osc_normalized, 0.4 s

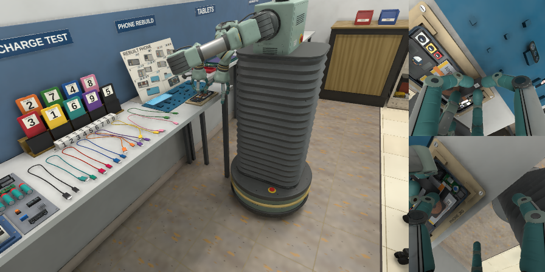R 291 164 811, 20 6 -98, -94 -26 -21, 142, tips 0 -81 145, 68 39 146, -67 39 146. L 413 181 818, 10 -4 -99, 99 -5 10, 17, tips 0 18 132, 14 -7 132, -14 -6 131. Base. Camera -328 1200 1310, 49 -68 -54, -84 -54 -8

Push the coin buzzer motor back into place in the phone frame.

[-0.005, -0.004, -0.015, 0.000, 0.000, 0.000, -0.79, 0.000, 0.026, 0.003, 0.000, 0.000, 0.000, 0.000, 0.000, 0.000, 0.000, 0.000, 0.000, 0.000, 0.000, 0.000, 0.97, 0.000, 0.000, 0.000, 0.000, 0.000, 0.000, 0.000, 0.000, 0.000, 0.000, 0.000, 0.000]
